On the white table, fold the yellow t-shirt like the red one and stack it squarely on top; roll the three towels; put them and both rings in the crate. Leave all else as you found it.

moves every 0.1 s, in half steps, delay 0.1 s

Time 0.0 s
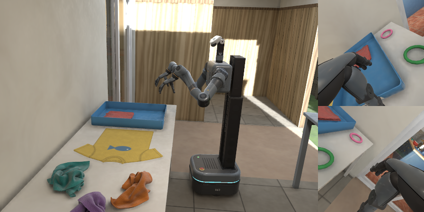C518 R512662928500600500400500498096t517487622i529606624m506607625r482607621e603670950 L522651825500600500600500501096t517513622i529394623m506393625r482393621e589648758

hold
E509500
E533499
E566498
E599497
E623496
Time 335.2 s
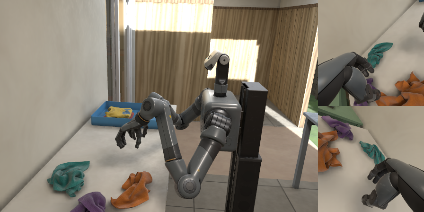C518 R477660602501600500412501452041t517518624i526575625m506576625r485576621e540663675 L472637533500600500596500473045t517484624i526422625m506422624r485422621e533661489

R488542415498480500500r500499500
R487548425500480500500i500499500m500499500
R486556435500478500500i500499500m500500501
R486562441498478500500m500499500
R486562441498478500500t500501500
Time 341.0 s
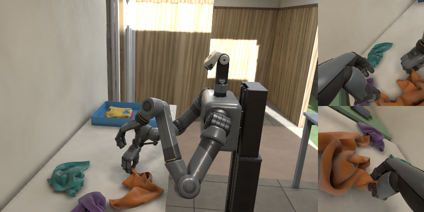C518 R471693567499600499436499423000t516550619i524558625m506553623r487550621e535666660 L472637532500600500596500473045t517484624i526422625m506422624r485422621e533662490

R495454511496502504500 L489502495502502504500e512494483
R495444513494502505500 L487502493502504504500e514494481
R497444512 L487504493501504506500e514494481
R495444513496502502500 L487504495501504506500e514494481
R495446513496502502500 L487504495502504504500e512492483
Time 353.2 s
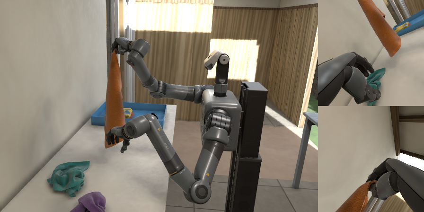C518 R442547626451564559460423549000t517550619i524557625m506551623r487550621e502601641 L459640534478594527560534428045t517484624i526422625m506422624r485422621e543665487

hold
hold
hold
R500498500
hold
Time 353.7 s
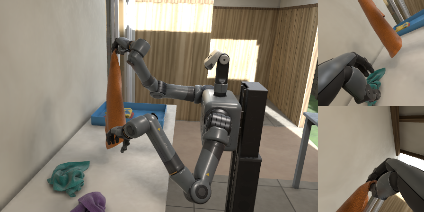C518 R442547626451564559460423549000t517550619i524557625m506551623r487550621e502601641 L459640534478594527560534428045t517484624i526422625m506422624r485422621e543665487

hold
hold
hold
hold
hold
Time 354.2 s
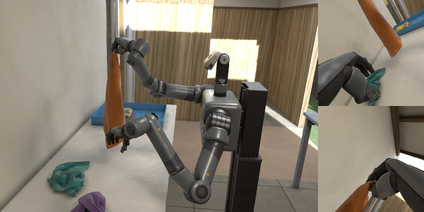C518 R442547626451564559460423549000t517550619i524557625m506551623r487550621e502601641 L459640534478594527560534428045t517484624i526422625m506422624r485422621e543665487

hold
hold
hold
hold
hold
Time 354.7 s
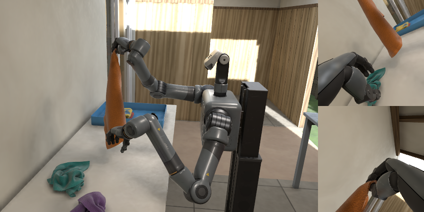C518 R442547626451564559460423549000t517550619i524557625m506551623r487550621e502601641 L459640534478594527560534428045t517484624i526422625m506422624r485422621e543665487

hold
hold
hold
hold
hold
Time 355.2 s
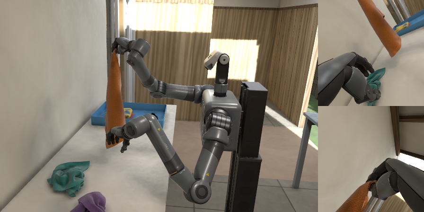C518 R442547626451564559460423549000t517550619i524557625m506551623r487550621e502601641 L459640534478594527560534428045t517484624i526422625m506422624r485422621e543665487

hold
hold
hold
hold
hold
hold
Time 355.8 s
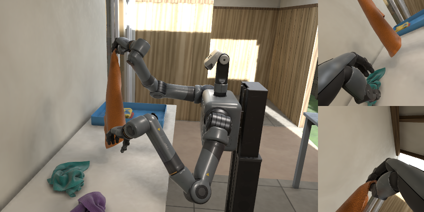C518 R442547626451564559460423549000t517550619i524557625m506551623r487550621e502601641 L459640534478594527560534428045t517484624i526422625m506422624r485422621e543665487

hold
hold
hold
hold
hold
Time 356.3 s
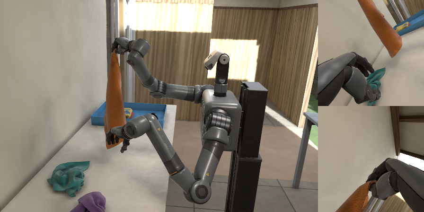C518 R442547626451564559460423549000t517550619i524557625m506551623r487550621e502601641 L459640534478594527560534428045t517484624i526422625m506422624r485422621e543665487

hold
hold
hold
hold
hold
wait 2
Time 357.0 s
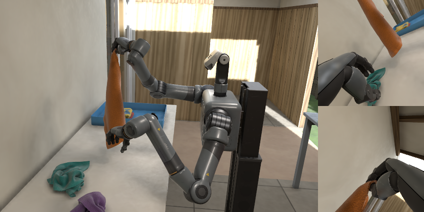C518 R442547626451564559460423549000t517550619i524557625m506551623r487550621e502601641 L459640534478594527560534428045t517484624i526422625m506422624r485422621e543665487

hold
hold
hold
hold
hold
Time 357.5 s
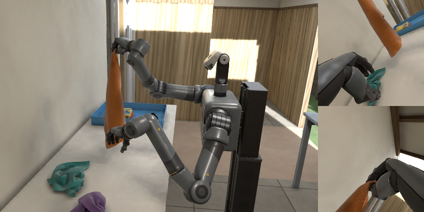C518 R442547626451564559460423549000t517550619i524557625m506551623r487550621e502601641 L459640534478594527560534428045t517484624i526422625m506422624r485422621e543665487

hold
hold
hold
hold
R504502500
R516510504500498500500e498528500 L500502504500498500500
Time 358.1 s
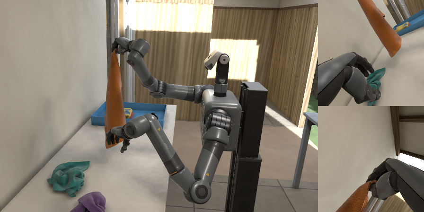C518 R442547626451564559460423549000t517550619i524557625m506551623r487550621e502601641 L459640534478594527560534428045t517484624i526422625m506422624r485422621e543665487

R531520511500496500500e497546494 L501506506
R540524514500494500500e500552496 L503506506498496498500
R542526516500494500500e502554496 L503506506
R542526516500496500500e504550496 L501506506498496498500
R540526514500496498500e505548493 L501504506498496498500
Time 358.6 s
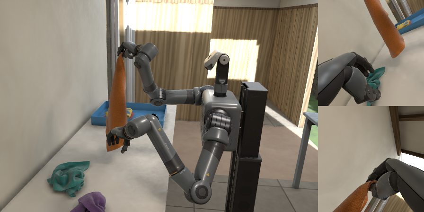C518 R451553629447564556457423547000t516550619i524557625m506551623r487550621e502612640 L459641535479594525562533429045t517484624i526422625m506422624r485422621e544666488

R539526512500496498500e506540497 L501504508498496498500
R537528513500496500500e508546497 L501506508
R519536512500496500500 L501506508498498498500
R499548508502494500500 L501506508498496498500
R488554505502494500500 L501508508498496498500
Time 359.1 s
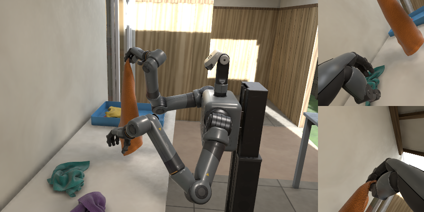C518 R459562632445564554455423545000t516550619i524557625m506551623r487550621e504624640 L459643537479595522565530431045t517484624i526422625m506422624r485422621e544666488

R488554505500496498500 L501508508498498498500
R490554505500496498500 L501508508498498498500
R488552503500494500500 L501506508498496498500
R476548506500492500500 L503506508498496498500
R465542507500490500500 L501506508498496498500
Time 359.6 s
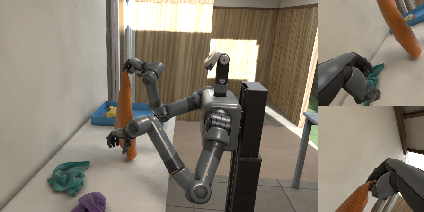C518 R455576634442564551452423542000t516550619i524557625m506551623r487550621e509638644 L459645539480596520568528432045t517484624i526422625m506422624r485422621e544666488

R459540508498490500500 L501506508498498498500
R458540506500492500500e518528520 L501504508498498498500
R458540506500492500500 L501504508498496498500
R461540508500490500500 L501506508498496498500
R461540508500490500500 L501506508498498498500
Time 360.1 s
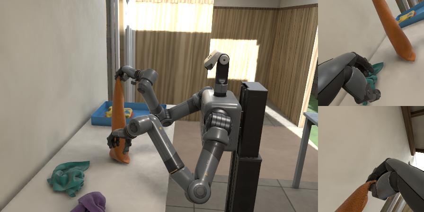C518 R444587635438564546449423538000t516550619i524557625m506551623r487550621e514647648 L459646541482597517571525434045t517484624i526422625m506422624r485422621e544666488

R459538508500490500500 L501506508498498496500
R459540508500490500500 L501506508498496496500
R459540508500490502500 L501504508498496498500
R460540506500490502500t505520489 L503504508498498498500
R460540506500490500500 L501506508498498498500
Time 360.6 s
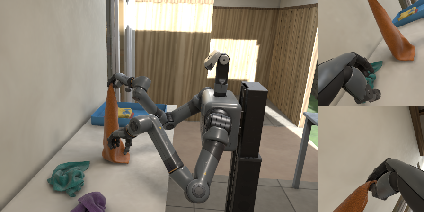C518 R433598637434564540446423533000t516550619i524557625m506551623r487550621e519653652 L460648543484598515573522435045t517484624i526422625m506422624r485422621e543666488

R461548508500488498500 L501506508498496498500
R461556508498486498500m500494497e522520524 L501506510498496498500
R461560510498488500500 L501506512498496498500
R459560510500488500500 L501506510498496496500
R461558508500486498500r500499500 L501506510498496496500
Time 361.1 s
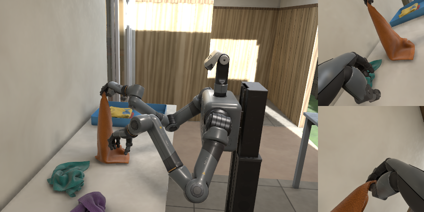C518 R422613639431565533442424528000t516550619i524557625m506552623r487550621e524658656 L460650546485598512576519437045t517484624i526422625m506422624r485422621e542666488

R461558508498486498500 L501506508498496496500
R461558508498486498500 L501506510
R461558508500486500500i498479491 L501508510498498498500
R461560508500486500500 L501506510498496498500
R461562510500486498500e509502515 L501506510498496496500
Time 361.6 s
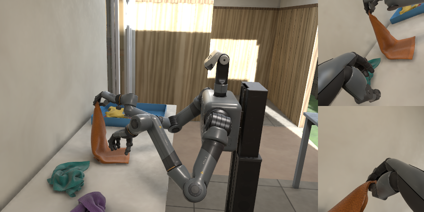C518 R410629640429566524437425521000t516550619i524557625m506552623r487550621e528661659 L460652548488599510578516439045t517484624i526422625m506422624r485422621e540665489

R467560507498488498500t505521489e507502513 L501508510498496496500
R473562507498490498500e509504509 L503508510498496496500
R476564506500490498500 L505508510498496498500
R476562506500490498500m500493496 L503508508498496498500
R476562506500490498500i498478490 L503510510498496496500
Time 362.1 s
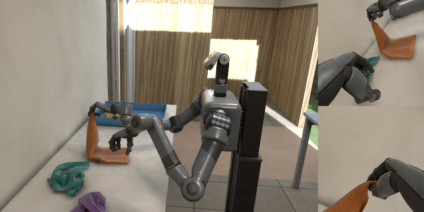C518 R402646642428568516434427514000t516550619i524557625m506552624r487550621e531662662 L461654551490599507581512442045t517484624i526422625m506422624r485422621e539665489

R474564506500490498500 L503510510498496496500
R474564506498490498500t505521488 L503510510498498496500
R474564506498490498500 L503508510498498498500
R474564506500492496500 L503508508498496498500
R478558506500492496500 L503508508498496498500
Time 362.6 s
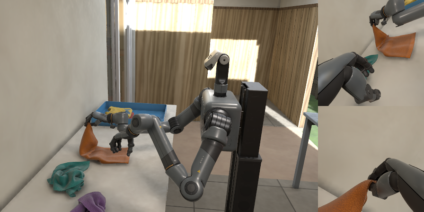C518 R395663643429570509431428509000t516550619i524557625m506552624r487550621e531663660 L461656553493600505583509444045t517484624i526422625m506422624r485422621e538665490

R486534503 L503504506
R496512500
hold
hold
hold
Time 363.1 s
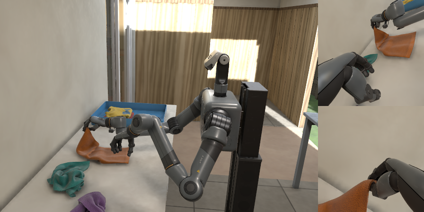C518 R393670643429571507430429507000t516550619i524557625m506552624r487550621e530663658 L462657554493600504583508446045t517484624i526422625m506422624r485422621e538665491

hold
R500500502500498500500
hold
R500502500 L500500500
R496522504500498498500e498496502
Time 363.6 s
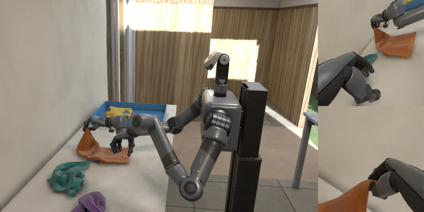C518 R393670644429571506430429507000t516550619i524557625m506552624r487550621e530663658 L462657554493600504583508445045t517484624i526422625m506422624r485422621e538665491

R491542511500496496500e494496501
R489550515499496494500e491496495
R489548513499496492500i498479491
R493530509t504513493i499484493m500496497r500502500
R496512504t502498501i499493498m500501500r500505500
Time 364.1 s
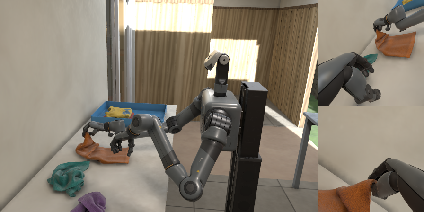C518 R390681646433574504426433505000t516550619i524557625m506552624r487550621e528662658 L462657554493600504583508445045t517484624i526422625m506422624r485422621e538665491

R500504502t501485504i500502500m500507501r499508500
R500502504i500501500m500506501
R498504504t502478504i501505499m500511500r499508500
R498504504t502487503i500501499m500506501r500503500
R498504502t500491501i501507499m500510501r499507500
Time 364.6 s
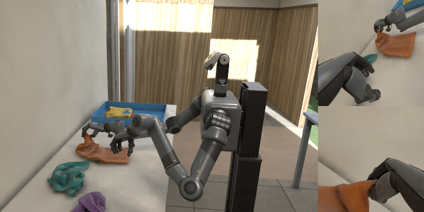C518 R390682647433574504426433505012t517532624i525561625m506560624r486560621e528662656 L462657554493600504583508445045t517484624i526422625m506422624r485422621e538665491

R500504502t500499500i500505500r500504500
R501502506t499498499i501508499m500509499r499507500
R501500512t500500499m500505499r500503500
R501500514t500496500i501506500m500505500r500505500
R501500512t500496500i500503501m500501500r500504500
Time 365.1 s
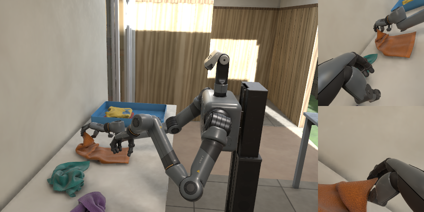C518 R390683649433574504426433505027t517527623i526570623m506571624r486567621e528662656 L462657554493600504583508445045t517484624i526422625m506422624r485422621e538665491

R501500510t500495500i500502501r500505500
R503496514t500495500i500501501m500501500r500504500
R511488529500498496500i500501500r500503500
R520482544499494492500t500497500i500502500m500502500r500503500
R525482554501492488500t500498500
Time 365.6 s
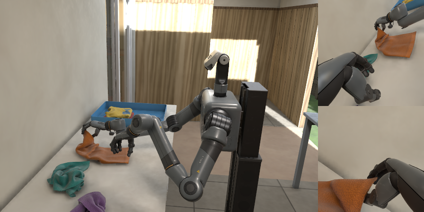C518 R391681654434575503425434504036t517521624i526573625m506573624r485573621e529661661 L462657554493600504583508445045t517484624i526422625m506422624r485422621e538665490

R527482554501494486500t500498500i500502500m500502500r500502500
R525480550499494486500t500498500i500502500m500502500r500502500
R527480548499494486500t500498500
R540474538500492484500
R557474527500492482500
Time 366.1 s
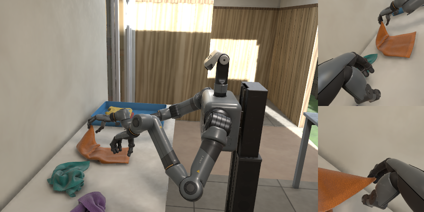C518 R399677668444583500417444499041t517518624i526576625m506576624r485576621e533648685 L462657554493600504583508445045t517484624i526422625m506422624r485422621e538665491

R564474522500492480500e535410573
R564474520502492478500
R564472520502494478500
R564474520500494478500
R564474520500492480500
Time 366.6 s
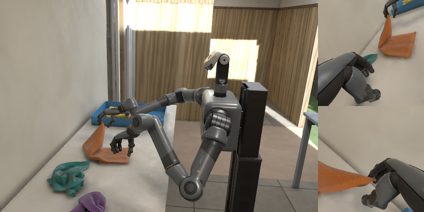C518 R417671674461592498408461493042t517518624i526576625m506576624r485576621e543625702 L462657554493600504583508445045t517484624i526422625m506422624r485422621e538665491

R564474520502492480500
R564474520502492478500
R564474518502492478500
R563486510502490480500
R564498502502490482500i500499500r500499500
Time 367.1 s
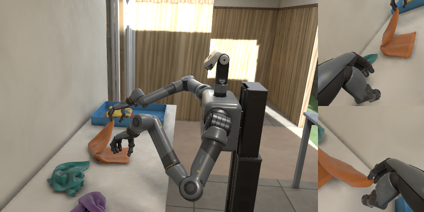C518 R435665680479598497403479486042t517518624i526576625m506576624r485576621e553605709 L462657554493600504583508445045t517484624i526422625m506422624r485422621e538665491

R564506500502490482500
R566506500504490480500t500501500
R566506500504490480500m500499500
R560506498504492482500
R538504498
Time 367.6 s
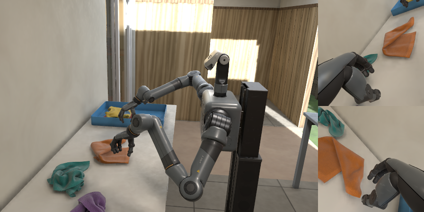C518 R454667680496600499403496476041t517518624i526575625m506576624r485575621e563597710 L462657554493600504583508445045t517484624i526422625m506422624r485422621e538665491

R512500499500498496500
hold
hold
hold
hold
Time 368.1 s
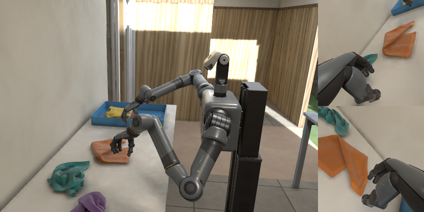C518 R457667680500600500403500475040t517518624i526575625m506575624r485575621e565595710 L462657554493600504583508445045t517484624i526422625m506422624r485422621e538665491

R498510480500498500500i500499500 L499518532500492498500t500498500i500501500r500501500
R496522458500496500500r500499500 L494536567500486496500t500494499i500503500m500501500r500502500
R495530450500496500500t500505499i500498499m500499500e478512498 L492542583498484496500t500499500i500501500m500500501
R495530452500496500500t500502500i500499500r500499500 L494542583498482498500t500494500i500504500m500502500r500502500
R497526450500494500500t500503500i500498500r500499500 L496542581500482498500t500501500i500501500
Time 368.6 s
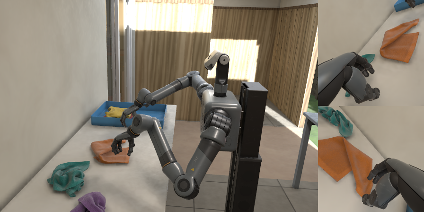C518 R456672672500600500404500473037t517521623i526573624m506575624r485575621e562597710 L461664568496600502589505454041t517481623i526424625m506422625r485424621e534667496

R499526450t500499500i500500501m500499500r500499500 L496542581500484498500t500498500i500502500r500502500
R495526450500496500500t500503500i500499500 L496542581500484498500t500502500m500503500
R495528450500496500500t500499500m500499500r500499500 L494542581500484498500t500500501i500501500r500502500
R495528452500496500500 L494542581500482498500t500498500i500501500m500501500
R497528452500494502500t500499500m500499500r500499500 L496542581498482498500t500492499i500504500m500501500r500502500
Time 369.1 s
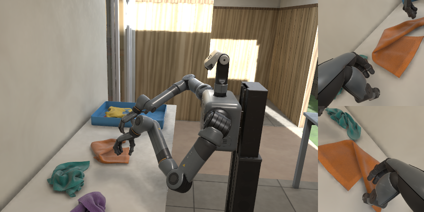C518 R455679659500600500405500469034t517522623i526572625m506573624r485573621e555603709 L459676590498600501595502469037t517480624i526426625m506426624r485426621e527669511

R497526450500494502500 L496542581498484498500t500498499i500501500
R496526454500496500500 L495540575500486498500t500502500m500502500
R497530472 L496538547502490500500i500499500
R499534490 L500534516
R502532498 L502532500500500500500
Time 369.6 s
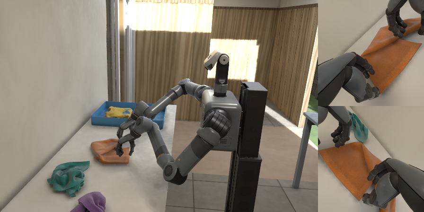C518 R455687648500600500406500465035t517521623i526572624m506572624r485573621e549611707 L458687607500600500598500481034t517478623i526428625m506428624r485428621e524670527

R502532500 L502532498
R500534500 L500532498
R500534500 L500532500
R500534502 L500532500
R500530500 L500528498
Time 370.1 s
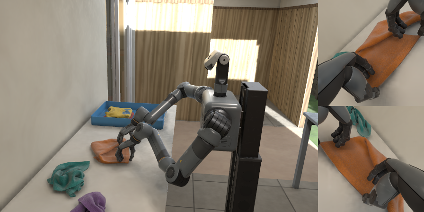C518 R455696648500600500406500465035t517521623i526572624m506572624r485573621e548616706 L458695607500600500598500481035t517479623i526428625m506428624r485428621e526671526

R500520500 L500518498
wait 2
Lm500499501
Rt500502500i500498500m500498500r500498500 Lt500498500i500501500m500501500r500502500
Rt500505499m500499500r500495500 L500506498t500492499i500503500r500505500
R496500498t501516496i499492498m500496499 L498504500t501482496i499509498m500504499
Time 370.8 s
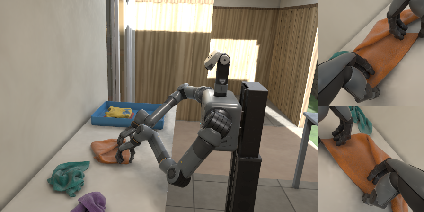C518 R455699648499600500406499465034t517521623i526572624m506572624r485572621e547619706 L458697607499600500598501481033t517479623i526429624m506429624r485428621e527672526

Rt502527492i499485496m500493498r500496500 Lt503472491i499515496m500508498r500504500
R496500498t503530489i499483495m500491497r500497500 L498504500t503472489i499518495m500510498r500504500
R496500498i499487496m500492498r500496500 Li499514496m500508498r500504500
Rt502512495i499491497m500493499r500495500 L498502500t501486494m500507499r500504500
R496500500t501508498i499491498m500495500r500495500 Li499512497m500507499r500504500
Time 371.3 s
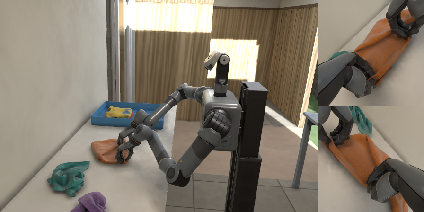C518 R454699648499600500406500465000t519549616i525558621m506562621r486566621e546619706 L457697607499600500598501481002t519456618i525439622m506437622r486435621e527672526

R496500500t502507498i499490497m500495500r500495500 L498504500t502485493i499513496r500504500
R496500498i499489497m500496500r500495500 L496504500t502484493i499514496m500507498r500504500
R496500498t501503499i499491497m500497500r500495500e494492499 Lt502482492i499515495m500508498r500503500
R496500498t499483508i500502502m500502503r500501500e494492499 L496504500t502481491i499516494r500503500
R496500498t500489506i500502501m500503502r500499500e496498498 Lt502480491m500508497
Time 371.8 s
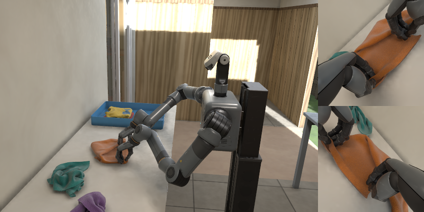C518 R453699648499600500406499465000t517551616i524557623m506557622r486558621e545619705 L457697607499600500598501481001t519457619i525440623m506439623r486441621e526672527

R496500498t500488506i500503502m500501502e498502498 L496504498t502479490i499517494m500508497r500502500
Rt500498502i500498501m500496501r500496500 L496504498m500508497
R496502498t500502501r500494500 L494504501t502479490m500509497r500501500
R496502498t500505500i499494500m500494500 Lt502478490i499518493r500501500
Rt500505500i499494500m500494500r501494500 Lt502477489m500509496r500502500
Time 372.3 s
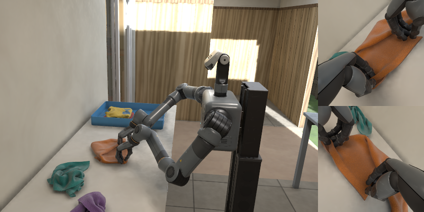C518 R452699647499600500406499465002t517539624i524558625m506556625r487555621e545619705 L456697607500600500598500481000t519457620i525440624m506441624r487444621e526671527

Rt500505500i499494500m500494500r500495500 Li498519492
Rt500505500i499493499m500495500
Rt501514495i499490496m500495497
Rt504528488i499482493m500491495
Rt506539480i498478489m500488493
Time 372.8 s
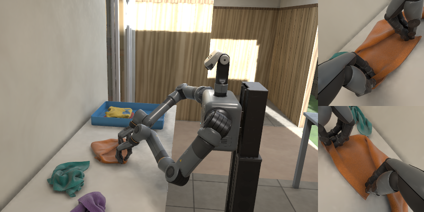C518 R452699647499600500406499465000t516542625i524551625m506549625r487548621e544619705 L456697607500600500598501481000t519457620i525440624m506441624r487445621e526671527

hold
Rt507537481
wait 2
R498502500
hold
R498504500
hold
R498502500
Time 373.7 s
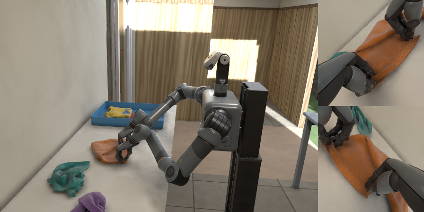C518 R452699647499600500406499465000t515546624i524551625m506549625r487548621e544619705 L456697607499600500598501481000t519457620i525440624m506441624r487445621e526671527

hold
R498500500t506531484i498480490m500490494r500501500
R496494500t504515493i499493497m500498498r500505500
R496490500t502500499i500499499m500503499
R496488500t501488500i501507499m500508501r499510500
R498492500t501494500i500501499m500504500r500503500
R496496498t500491500i501506500m500508500r499507500
